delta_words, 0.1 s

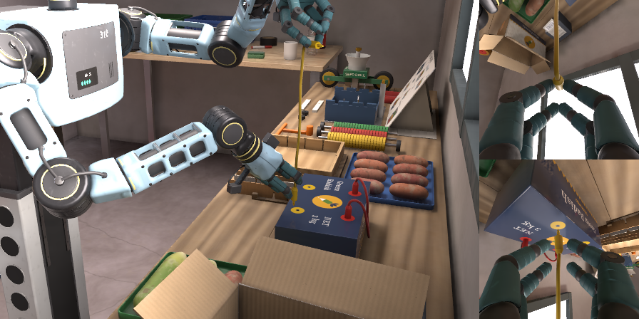R 102 454 1012, 59 71 40, -56 0 83, 20, tips 18 -19 131, 19 18 131, -19 18 130, -19 -18 130. L 144 135 992, 33 67 -66, 90 0 44, 8, tips 18 12 131, 19 -13 131, -19 -6 130, -19 6 130. Base. Camera 635, 0 37 93, 100 0 0

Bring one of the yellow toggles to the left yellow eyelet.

R right 18 down 4 away 15 tipaway 0 open 3t501498500i500502501m500501501r500499501 L right 0 close 8t500494498i500509497m500506498r500494498
